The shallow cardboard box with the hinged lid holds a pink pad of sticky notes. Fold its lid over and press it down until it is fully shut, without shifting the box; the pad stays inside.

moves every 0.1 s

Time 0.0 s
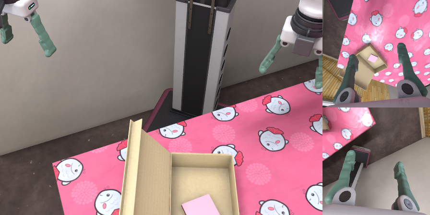C549 R424626404500600500408500539100e449588457 L566632385500600500592500461100e604594428

L500500500500500500460
L497500499500498501460
L491500498500495502460
L484501496501491503500
L477501493502488504500
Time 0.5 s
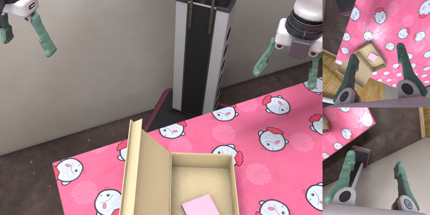C549 R424626404500600500408500539100e449588457 L562632384497600500595503469097e601595427

L472501492502485505460
L470501492502484505460
L470501493503484504460
L470500493503483504460
L469500493503483504460
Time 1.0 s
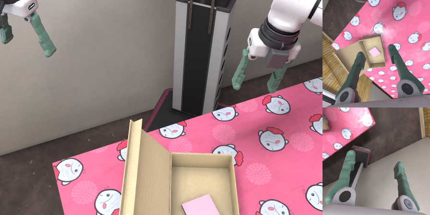C549 R424626403500600500408500539100e449588457 L546633380488599504599512499060e588597422

L469499493503483504460
L468499493503483504460
L468499494503483503460
L468499494503484503460
L468498494503484503460
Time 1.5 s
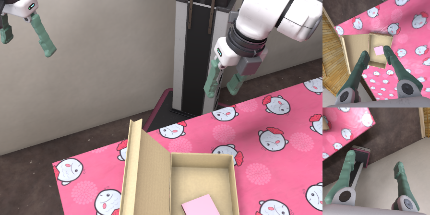C549 R424626403500600500408500539100e449588457 L526632376480598505592517535033e574596418

L467497495503483503462
L467497495503483503500
L467497496503483502500
L467497496503483502500
L467497497503483502500
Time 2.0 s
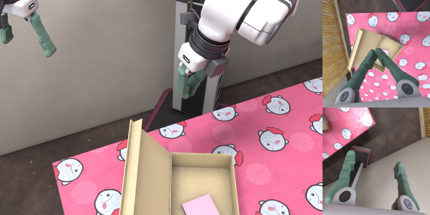C549 R424626403500600500408500539100e449588457 L508631373474597504574517565000e560593416

L468497497503483502500
L468496497503483502500
L468496498503483501500
L467496499502483501500
L468496499502483502500
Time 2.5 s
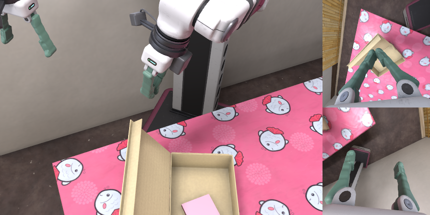C549 R424626403500600500408500539100e449588457 L491629372472596501552514584000e547587415

L469495500502483502500
L469494500502482502500
L469494501501482502500
L469494502501483502500
L471495502501484502500
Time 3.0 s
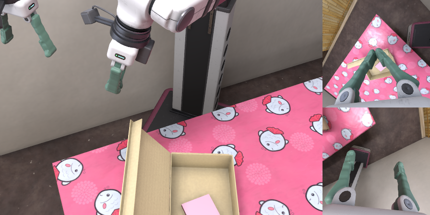C549 R424626403500600500408500539100e449588457 L472626372469595494517512598000e535579415

L475495502500485502500
L480495502500488502500
L486496502500492502500
L493498501499495501500
hold
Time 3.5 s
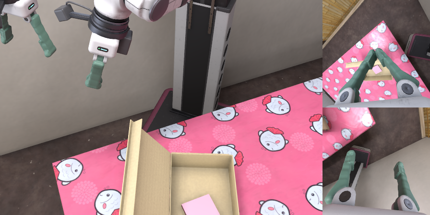C549 R424626404500600500408500539100e449588457 L463624373468594488499512599000e529574417

hold
hold
R500501500 L500502500
R500506501e500506500 L500506500e500504499
R500512501e500513500 L500511500e500511499
R500516500e500518500 L500516500e500517500
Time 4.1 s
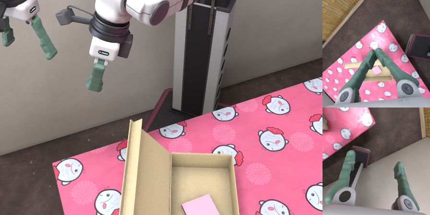C549 R424629404500600500408500539100e449591457 L464628373468594488499512599000e529577417

R500520499e500520500 L500520500e500519500
R500525499e501521501 L500525500e500519500
R500524500e501520501 L500523500e500518500
R500518501e500519500 L500518501e500518500
R500517501e500519500 L500517501e500518500
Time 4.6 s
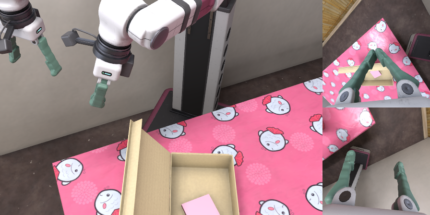C549 R424640403500600500408500539100e449601457 L464639373468594488500512599000e529587417

R500517500e500519500 L500518501e500518499
R500519500e500519500 L500519500e500518499
R500518500e500519500 L500518499e500518499
R500518500e500519500 L500517500e500519499
R500518500e500519500 L500518500e500519500
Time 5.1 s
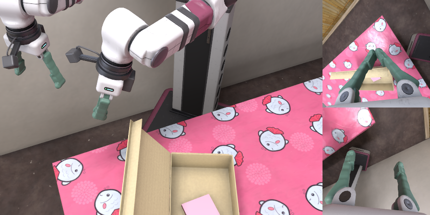C549 R424652404500600500408500539100e449612457 L463650373468594488499513599000e529598417

R500518500e500519500 L501519501e500519499
R500519500e500519500 L501519500e500518499
R500519500e500519500 L500519500e500518499
R500518500e500520500 L500518500e500519500
R501519500e500520500 L500518500e500519500
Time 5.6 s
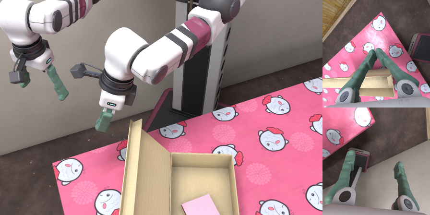C549 R424662404500600500408500539100e449623457 L463661373468594488500512599000e529609417

R500519500e500519500 L500519500e500519500
R500519501e500520500 L500519501e500519500
R500518500e500519500 L500518501e500519500
R500515500e500518499 L500516500e500518499
R500510500e499516499 L500511500e500516499
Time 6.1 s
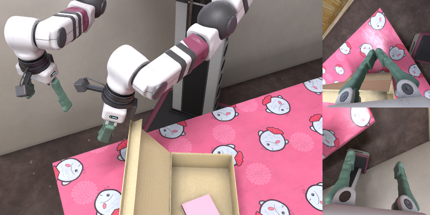C549 R424672404500600500408500539100e449633457 L463671373468594488499512599000e529619417

R500504500 L501504500
hold
hold
R501501501
hold
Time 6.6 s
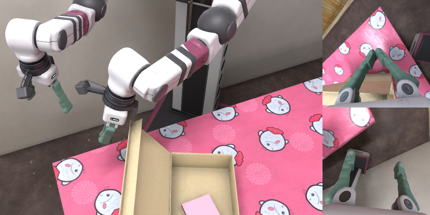C549 R424673404500600500408500539100e449635457 L464672373468594488499513599000e529622417

hold
L506501498502501498500
L513500495503501496500
L519495494503501495500
L524491495503501493500
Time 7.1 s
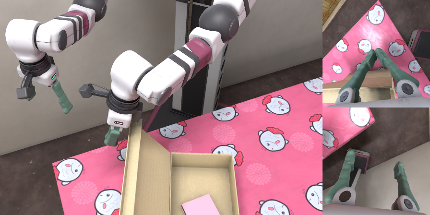C549 R424674404500600500408500539100e449635457 L469671371473596492501509600000e530619415

L527486497502500494500
L531481498501500497500
L537481498500500498500
L543483497500500497500
L547488493
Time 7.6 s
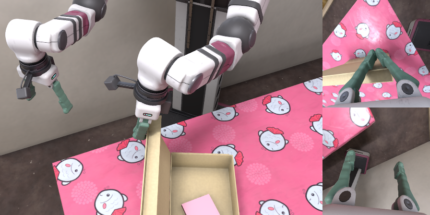C549 R424674404500600500408500539100e449635457 L487662369480598493502508600000e541626412

L547493488500500498500
L546500483500499497500
L544506479500499497500
L542511477500500497500
L540514477500500497500
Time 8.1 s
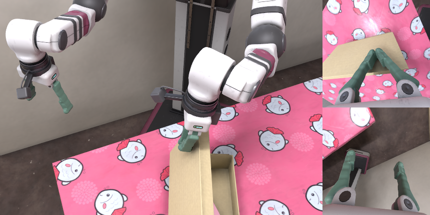C549 R424674404500600500408500539100e449635457 L513663360484598493502508600000e558627408

L538519478500500497500
L536525481499500497500
L534529487499500497500
L532531493499499498500
L523530497499499498500
